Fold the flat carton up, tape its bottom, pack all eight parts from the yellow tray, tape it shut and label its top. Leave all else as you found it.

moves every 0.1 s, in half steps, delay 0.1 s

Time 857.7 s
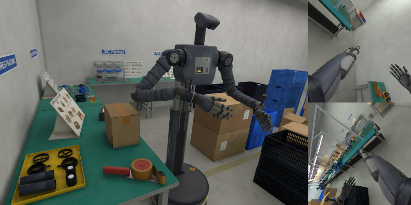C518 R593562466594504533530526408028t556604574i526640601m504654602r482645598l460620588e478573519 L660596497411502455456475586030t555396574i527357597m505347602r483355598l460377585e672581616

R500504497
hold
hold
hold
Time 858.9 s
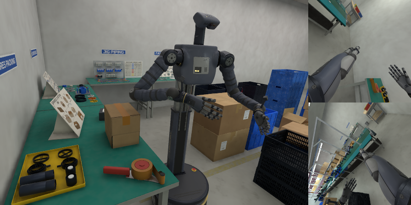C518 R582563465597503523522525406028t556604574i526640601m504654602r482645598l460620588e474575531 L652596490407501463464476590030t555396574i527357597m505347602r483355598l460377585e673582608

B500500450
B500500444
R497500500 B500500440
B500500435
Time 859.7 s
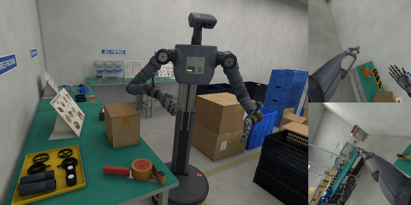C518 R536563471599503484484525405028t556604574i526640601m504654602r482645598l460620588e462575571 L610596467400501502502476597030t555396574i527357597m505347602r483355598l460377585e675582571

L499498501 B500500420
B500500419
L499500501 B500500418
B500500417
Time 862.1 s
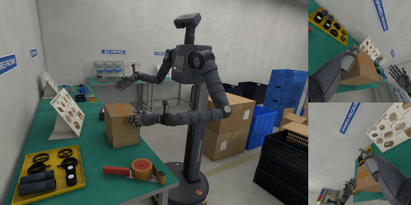C518 R457563567530503405407525472028t556604574i526640601m504654602r482645598l460620588e515575680 L487595499457501590587476542030t555396574i527357597m505347602r483355598l460377585e606582487

hold
hold
hold
hold
R500510500e500510500 L500510500e500510500
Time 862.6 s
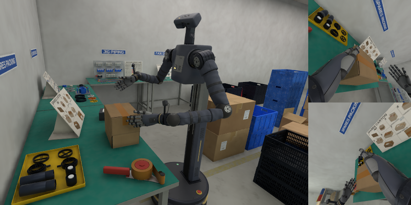C518 R457563567530503405407525472028t556604574i526640601m504654602r482645598l460620588e515575680 L487596499457501590587476542030t555396574i527357597m505347602r483355598l460377585e606582487

R500526500e500526500 L500526500e500526500
R500540500e500538500 L500540500e499540501
R500546500e503542500 L500546500e500544503
R500546500e501542499 L500544500e499542501
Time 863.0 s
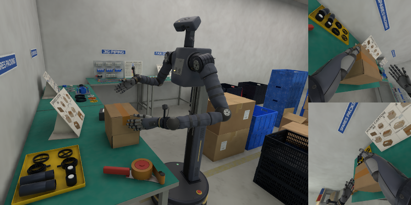C518 R457569567530503405407525472028t556604574i526640601m504654602r482645598l460620588e515580680 L487602499457501590587476542030t555396574i527357597m505347602r483355598l460377585e606587487

R500536500e497540500 L500536500e500538497
R500518500e497526500 L500520500e502526496
hold
hold
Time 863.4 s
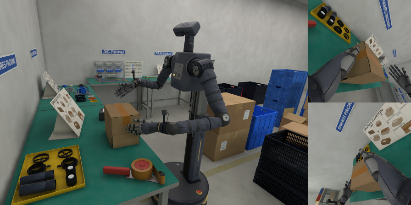C518 R457576567530503405407525472028t556604574i526640601m504654602r482645598l460620588e515588680 L487609499457501590587476542030t555396574i527357597m505347602r483355598l460377585e606595487

hold
hold
R500508500 L499500501
R499542499 L497500508
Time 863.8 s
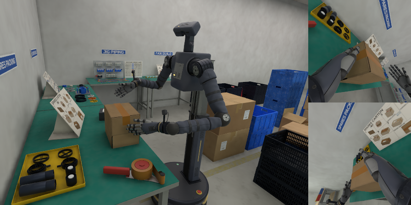C518 R457576567530503405407525472028t556604574i526640601m504654602r482645598l460620588e515588680 L487609499457501590587476542030t555396574i527357597m505347602r483355598l460377585e606595487

R500580497500498500500 L495500515
R500596497 L494500520500498500500
R497598497 L491498520
R497596497500498500500 L492500518501498501500
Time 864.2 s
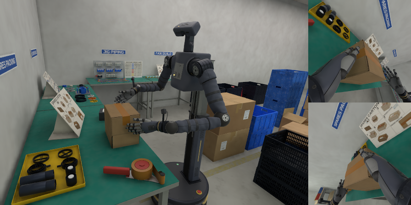C518 R456593566531502405408525471028t556604574i526640601m504654602r482645598l460620588e519591677 L486609503456501590587476543030t555396574i527357597m505347602r483355598l460377585e606596488

R499590496 L494500517
R500556497
hold
L500500500
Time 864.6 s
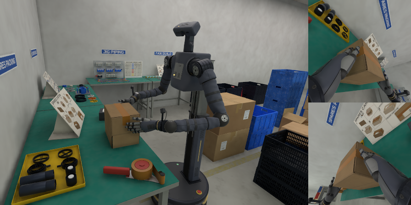C518 R456608566532502405408525470028t556604574i526640601m504654602r482645598l460620588e525598669 L484609505455500590587476543030t555396574i527357597m505347602r483355598l460377585e605596489

hold
hold
hold
R499500501 L499500501
R497500503 L499502501
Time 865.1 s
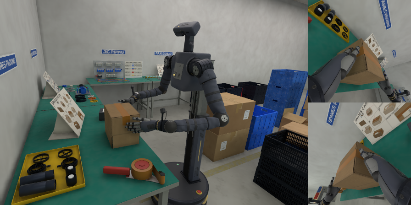C518 R456608566532502405408525470028t556604574i526640601m504654602r482645598l460620588e525598670 L484609505456501590587476543030t555396574i527357597m505347602r483355598l460377585e605596489

hold
hold
hold
R506502486 L491500514
R512502472 L485500528
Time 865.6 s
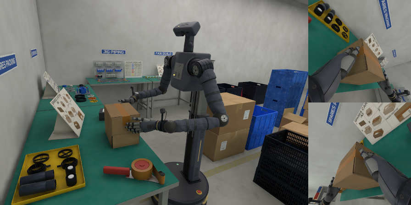C518 R456608566532503405408525470028t556604574i526640601m504654602r482645598l460620588e525598670 L484609506456501590587476543030t555396574i527357597m505347602r483355598l460377585e605597489

R512500472 L488500528
R511498479 L491498520
R507498487i501503496 L495498513
R504492493501498499500i501502497m501498502 L498492507501500499500m500503504
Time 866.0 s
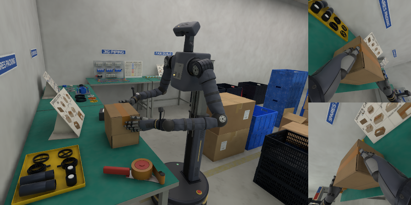C518 R458608561531503405408525471029t556604574i526642599m504655600r482645598l460620588e525599668 L481609510455501589587476544031t555396574i527357597m505344599r483355597l460377585e603598490

R500458492505498490500i501502497 L494458503505502490500
R495422489509498480500m501497504e440466532 L490422498508504482500m500505505r500501501
R486426483512496469500 L482426492514504471500
R478448474517496459500i501501497m500496505 L474446484521504461500m501505506
